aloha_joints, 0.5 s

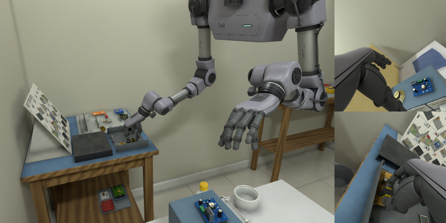R joints -15 1 90 -22 -44 40, 373 -324 32, -1 0 -100, 89 -46 -1, 7, tips 15 32 124, 22 62 125, 5 45 63, -12 43 56, -28 41 51. L joints -15 10 132 0 -60 0, 437 315 293, 35 14 -93, -94 10 -34, 96, tips 15 12 123, 26 -105 124, 5 -106 125, -16 -106 122, -40 -102 103. Torso joints 639. Base. Camera 903 606 566, -59 -73 -34, -78 62 1
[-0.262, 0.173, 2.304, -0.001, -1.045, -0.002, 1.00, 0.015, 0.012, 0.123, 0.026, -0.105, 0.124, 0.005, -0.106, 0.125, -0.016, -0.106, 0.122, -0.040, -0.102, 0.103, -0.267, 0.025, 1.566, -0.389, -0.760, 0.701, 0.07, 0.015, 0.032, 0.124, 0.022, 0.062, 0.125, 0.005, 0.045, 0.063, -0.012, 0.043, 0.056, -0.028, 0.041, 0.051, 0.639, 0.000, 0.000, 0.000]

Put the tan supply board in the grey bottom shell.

[-0.262, 0.174, 2.304, 0.000, -1.045, -0.001, 1.00, 0.015, 0.012, 0.123, 0.026, -0.105, 0.124, 0.005, -0.106, 0.125, -0.016, -0.106, 0.122, -0.040, -0.102, 0.103, -0.259, 0.024, 1.520, -0.406, -0.723, 0.722, 0.00, 0.019, 0.050, 0.117, 0.021, 0.044, 0.118, 0.005, 0.045, 0.063, -0.012, 0.042, 0.056, -0.028, 0.041, 0.051, 0.639, 0.000, 0.000, 0.000]
